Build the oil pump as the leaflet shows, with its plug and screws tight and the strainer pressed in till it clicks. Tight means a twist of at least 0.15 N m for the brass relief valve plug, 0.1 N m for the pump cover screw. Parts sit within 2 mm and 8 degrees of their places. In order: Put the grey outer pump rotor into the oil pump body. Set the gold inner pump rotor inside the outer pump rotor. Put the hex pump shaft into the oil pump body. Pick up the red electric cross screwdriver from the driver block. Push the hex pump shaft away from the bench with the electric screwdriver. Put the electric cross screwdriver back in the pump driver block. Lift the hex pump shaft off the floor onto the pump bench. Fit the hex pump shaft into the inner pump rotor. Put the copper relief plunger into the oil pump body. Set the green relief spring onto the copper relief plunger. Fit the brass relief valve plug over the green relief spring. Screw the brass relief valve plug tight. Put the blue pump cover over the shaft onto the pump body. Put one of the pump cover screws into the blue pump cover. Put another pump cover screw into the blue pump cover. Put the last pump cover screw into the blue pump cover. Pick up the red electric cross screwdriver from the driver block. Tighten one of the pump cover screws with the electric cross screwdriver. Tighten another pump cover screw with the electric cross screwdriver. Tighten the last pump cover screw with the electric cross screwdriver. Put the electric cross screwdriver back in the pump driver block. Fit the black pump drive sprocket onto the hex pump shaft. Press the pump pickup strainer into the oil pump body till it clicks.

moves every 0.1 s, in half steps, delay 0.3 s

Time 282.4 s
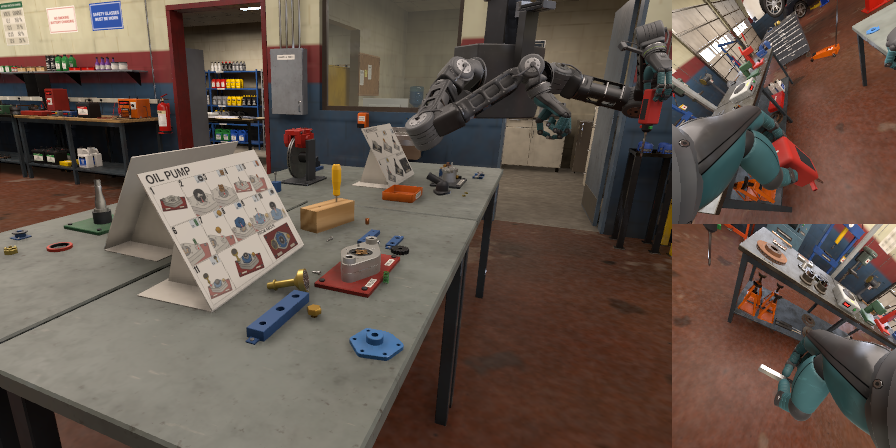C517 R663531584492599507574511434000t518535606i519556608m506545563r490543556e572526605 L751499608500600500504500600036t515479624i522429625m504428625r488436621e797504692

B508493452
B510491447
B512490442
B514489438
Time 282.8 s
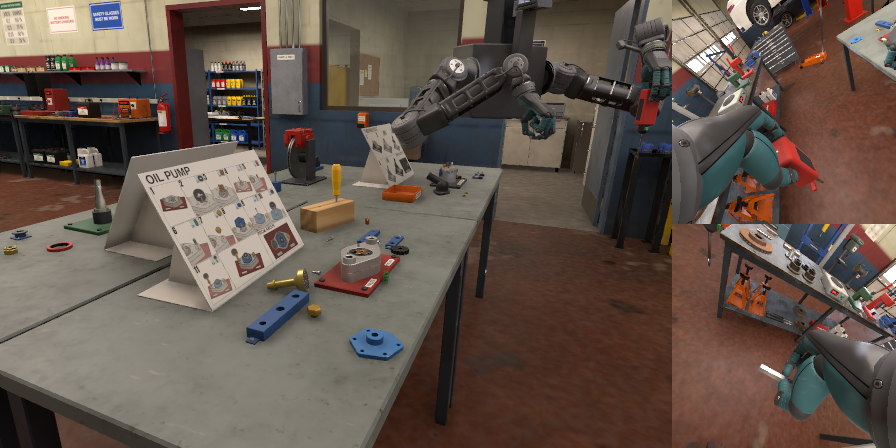C517 R649531581493599508566511426000t518535606i519556608m506545563r490543556e561526612 L739499595500600500515500599036t515479624i522429625m504428625r488436621e795504675

B515489434
B517489430
B520489425
B523488422
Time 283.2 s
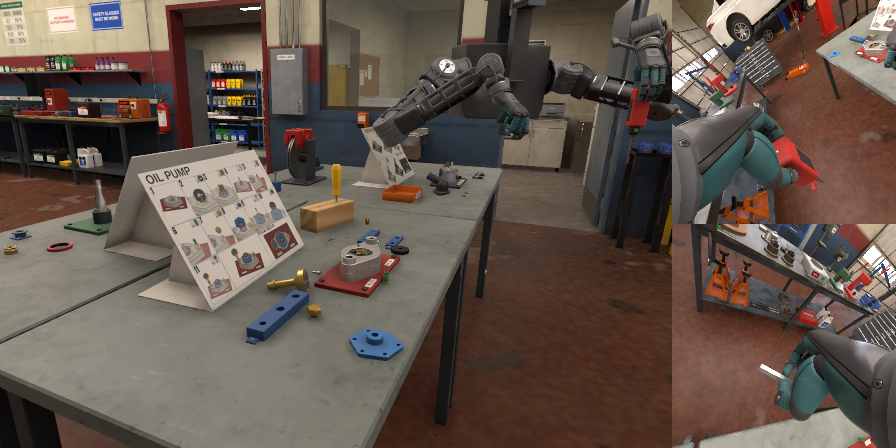C517 R628531578494599509553511416000t518535606i519556608m506545563r490543556e547526623 L719498577500600500531500595036t515479624i522429625m504428625r488436621e787504648

B525488419
B527489416
B529491413
B531492412
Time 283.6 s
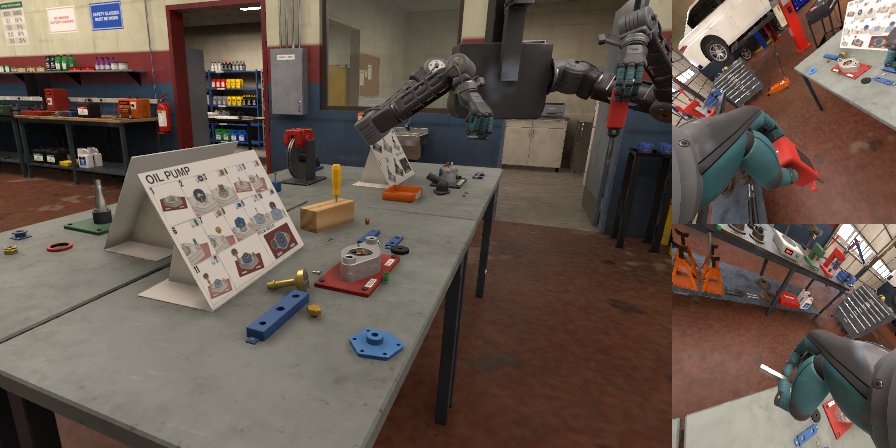C517 R602531578496599510535511407000t518535606i519556608m506545563r490543556e532526638 L691499558500600500550500587036t515479624i522429625m504428625r488436621e773504614

B533494410
B534496409
B535498407
B536499407
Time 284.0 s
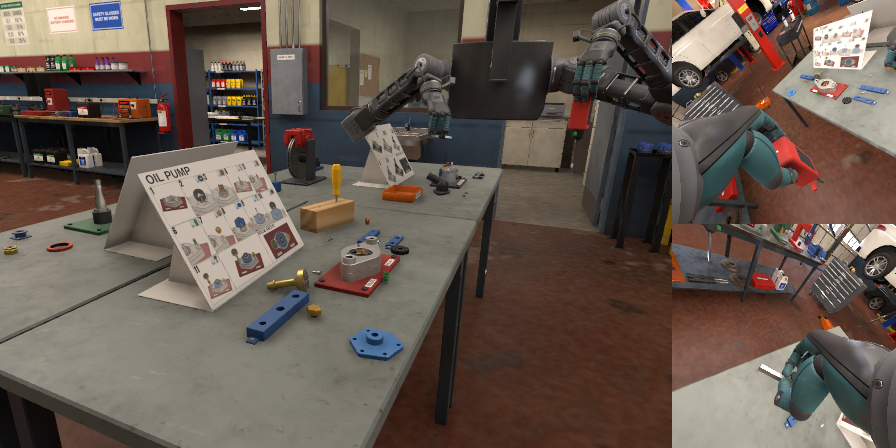C517 R574531582499599511511511401000t518536606i519556608m506545563r490543556e521526657 L656499541500600500569500572036t515479624i522429625m504428625r488436621e748504577

B537502406
B536505406
B535507407
B534509408
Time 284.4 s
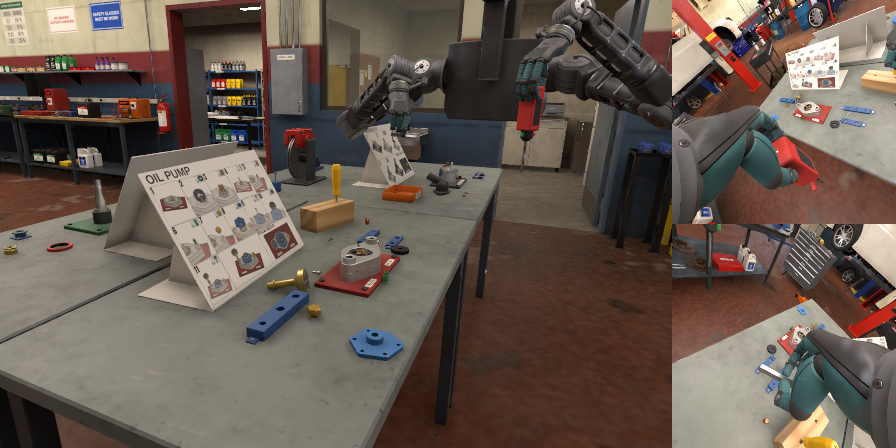C517 R548531591502599511486511402000t518536606i519556608m506545563r490543556e516526677 L617499530500600500586500552036t515479624i522429625m504428625r488436621e716503541

B533511409
B531513410
Li498525491m501515494r501500501 B528514412
B526515415
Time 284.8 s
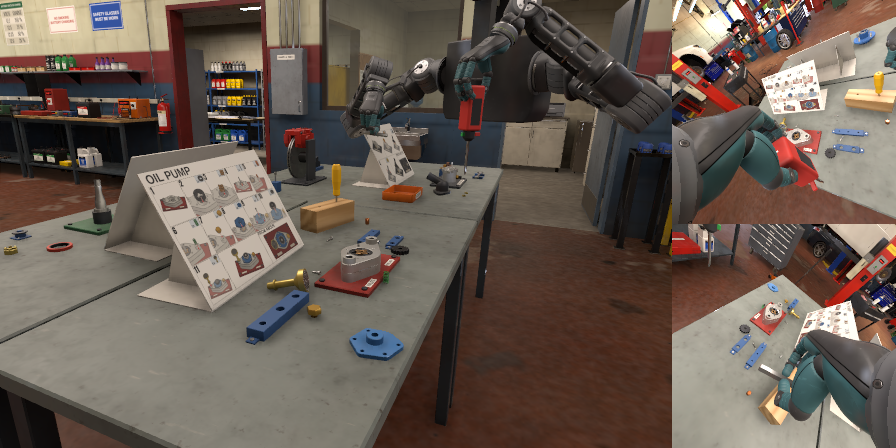C517 R529531604504599510461511409000t518536606i519556608m506545563r490543556e520526696 L580499528500600500596500528036t515479624i522429625m504428625r488436621e677503513

Lt503461485r500499501 B524515418
Lm500515495r500496501 B522516420
B519516423
B516515427
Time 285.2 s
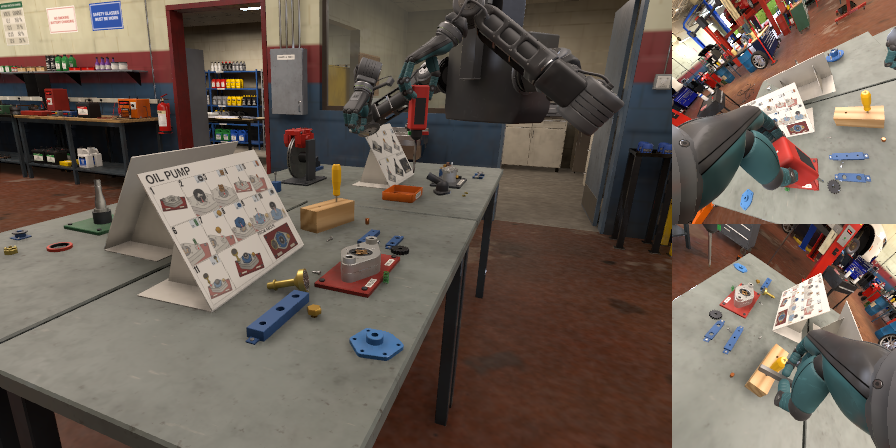C517 R518531619507599509440511421000t518536606i519556608m506545563r490543556e531526711 L549499533500600500600500504035t516479624i521429625m505428625r488436622e639503495

Lr500499500 B514515431
B512514435
B511513439
B509512444
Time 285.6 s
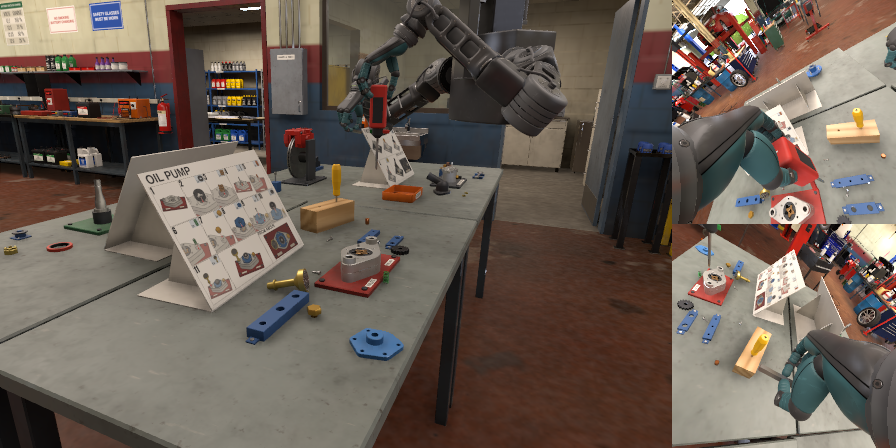C517 R514531634508599507424511435000t518536606i519556608m506545563r490543556e546526722 L526499544500600500598500483035t515479624i521429625m504428625r488435622e605504487

B507511449
B506510454
B505508459
B503507465
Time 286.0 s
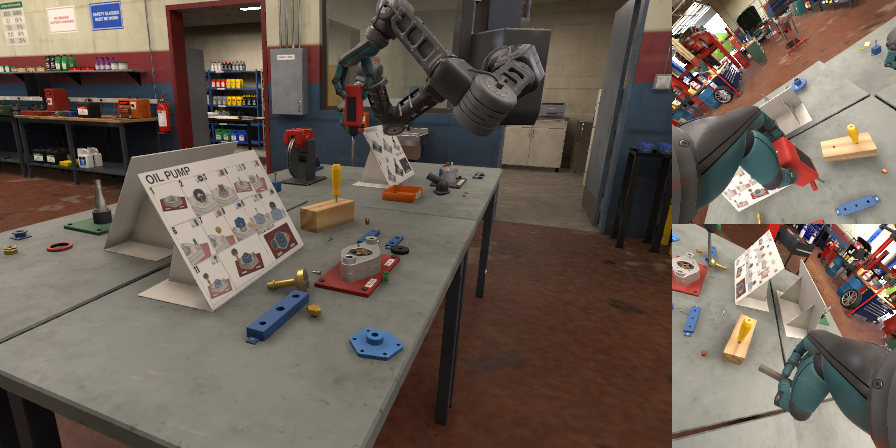C517 R515531647509599506415511449000t518536606i519556608m506545563r490543556e562526728 L511498556500600500594500466035t515479624i521429625m504428625r487435622e579504487

B502506471
B502505476
B502503481
B501502487
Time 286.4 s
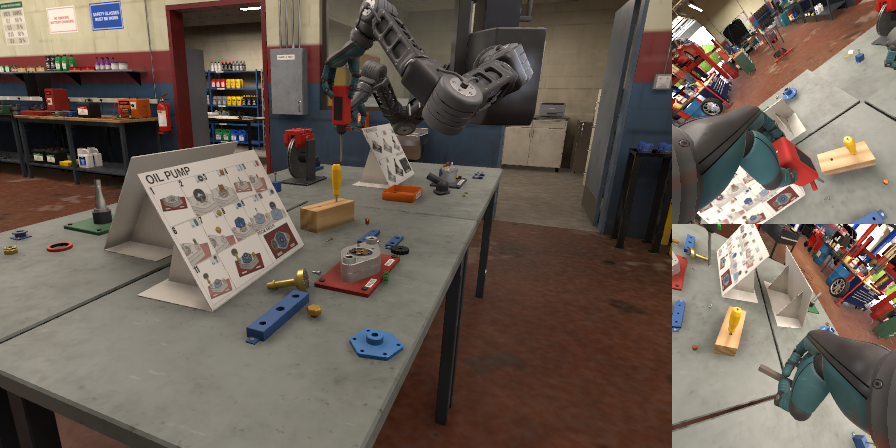C517 R518531655510599505410511459000t518536606i519556608m506545563r490543556e574526731 L504498565500600500590500456035t515479624i521429625m504428625r487435622e563504489

hold
hold
hold
hold
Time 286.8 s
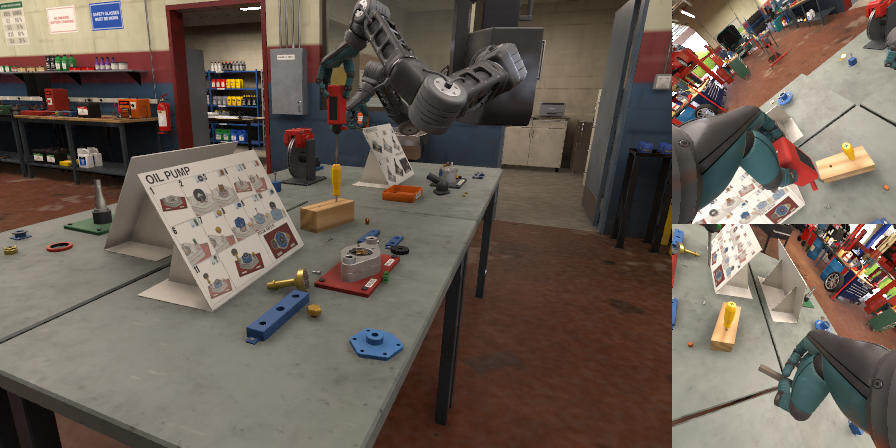C517 R520531659510599504408511463000t518536606i519556608m506545563r490543556e580526732 L502499570500600500588500452035t515479624i521429625m504428625r487435622e555504491

hold
hold
hold
R508510486500494500500
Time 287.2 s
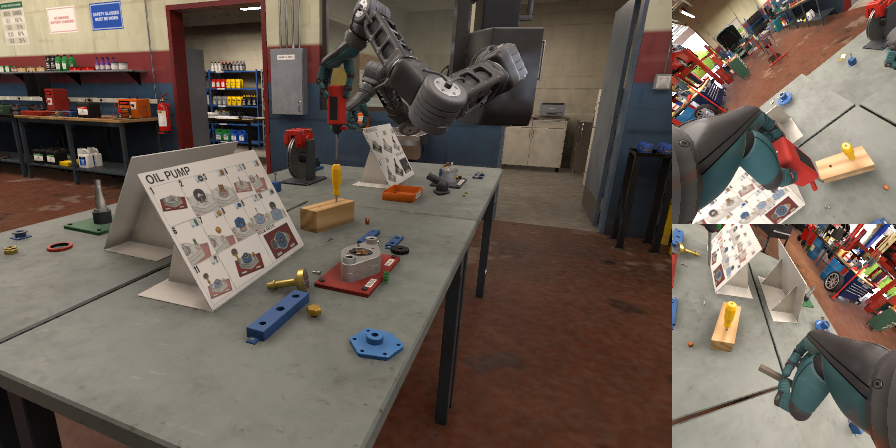C517 R520531659510599504408511463000t518536606i519556608m506545563r490543556e580526732 L502499569500600500588500452035t515479624i521429625m504428625r487435622e555504491

R516522470500486500500
R526534450500476500500
R532540440500470500500
R538548432500468500500
R540552430500466500500
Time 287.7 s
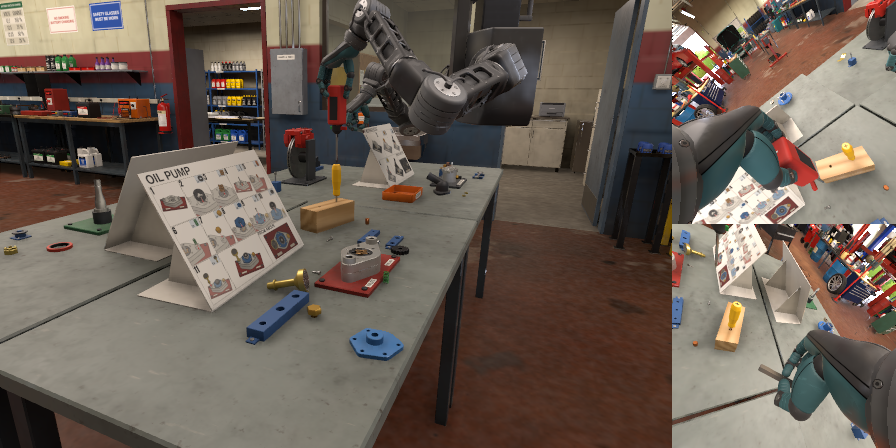C517 R521533656510599505409511459000t518536606i519556608m506545563r490543556e580527731 L502499569500600500588500452035t515479624i521429625m504428625r487435622e555504491

R540552428498464500500 Lt505461485i499525492r501500500
R540550428498464500500
R540552426498466500500
R540552426500466500500
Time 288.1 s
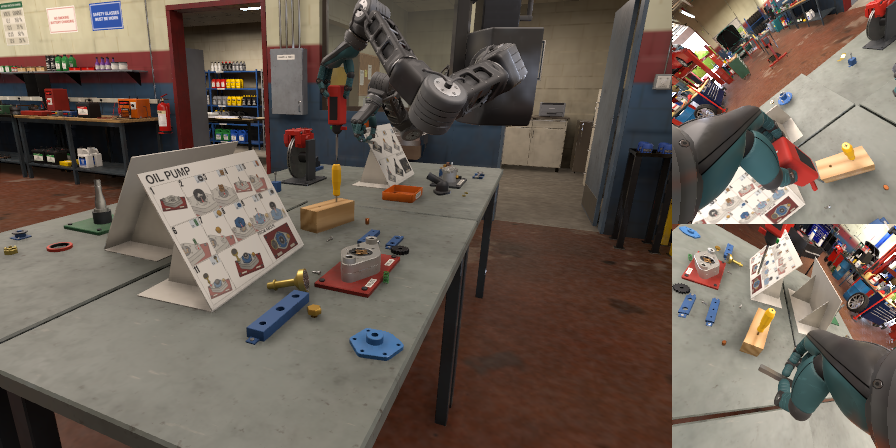C517 R527541645509599507418511443000t518536606i519556608m506545563r490543556e580532727 L502499569500600500588500452035t515479624i521429625m504428625r487435622e555504491

R540552428500464500500
R540550428498464500500
R540552428498466500500
R542552428500466500500
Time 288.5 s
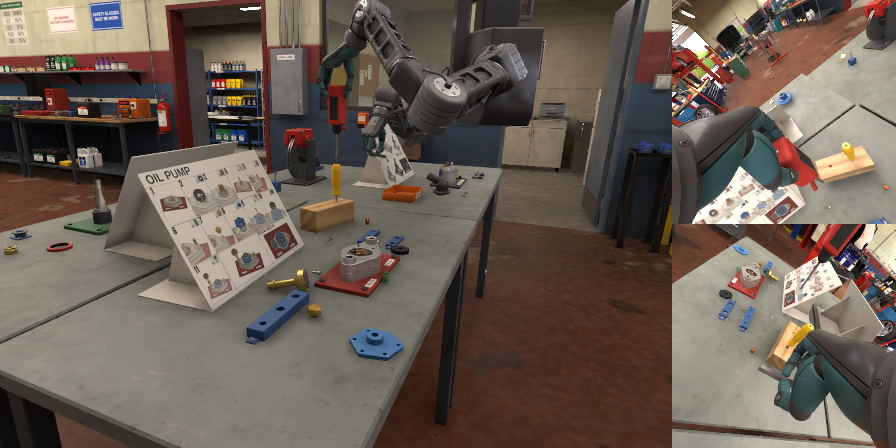C517 R537553629507599509437511423000t517536606i519556608m506545563r490543556e580538720 L502499569500600500588500452035t516479624i520428625m504428625r488436622e555504491

R540552428500464500500
R540550428498464500500 Lt503461485r500499500
R540550428498466500500
R542552428498466500500
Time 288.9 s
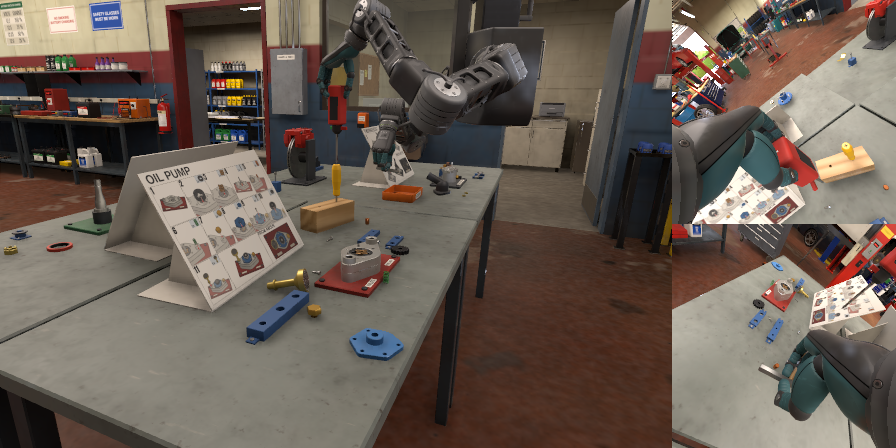C517 R545564614505599510458511410000t517536606i519556608m506545563r490543556e578543712 L502499569500600500588500452035t516479624i520428625m504428625r488436622e555504491

R540552426500464500500
R540550428498464500500
R538548432498468500500
R534550440498472500500
